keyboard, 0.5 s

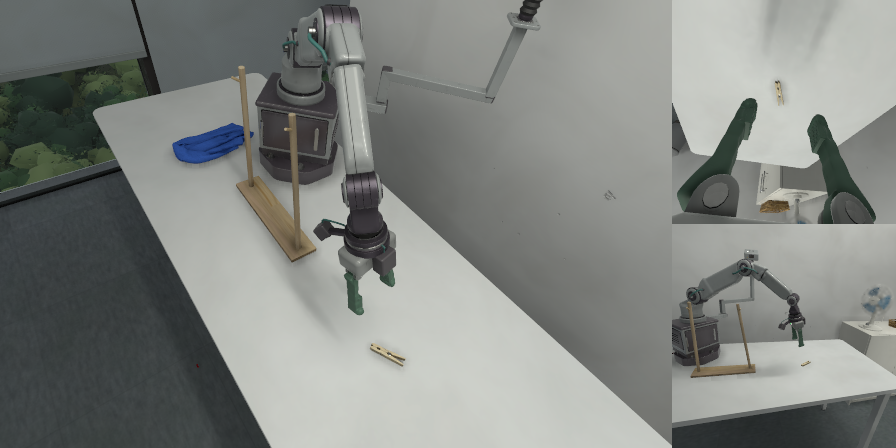R 119 539 322, 23 97 -13, 72 -8 68, 65. Camera 1444, 8 75 66, 99 -10 0

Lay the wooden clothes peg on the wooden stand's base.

> d48 f89 s43 k9 q11 l5 x14
